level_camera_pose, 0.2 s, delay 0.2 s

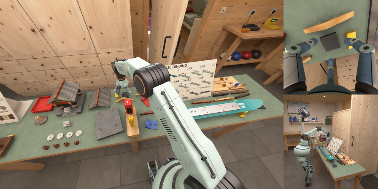R -144 626 524, 0 100 1, -78 0 63, 79, tips 0 -48 147, 41 24 147, -42 24 147. Base. Head -9 52. Camera 678, 0 78 62, 100 0 0
R464656381500600501422500563079t500500500i500500500m500500500 B500500500 E500500

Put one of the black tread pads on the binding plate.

R465659381500600500406500534080i500500501
